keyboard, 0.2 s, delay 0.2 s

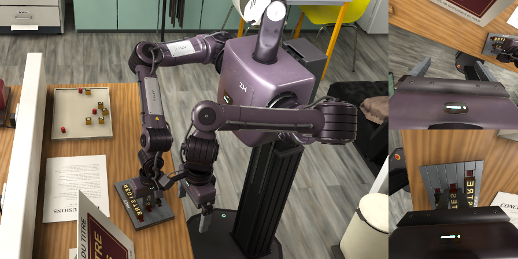R -34 1178 1005, 0 100 0, -89 0 -45, 21. L 86 903 763, 0 100 0, -46 0 89, 110. Base. Camera 2029, 6 64 77, 99 -10 0

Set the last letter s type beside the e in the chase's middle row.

R> z13
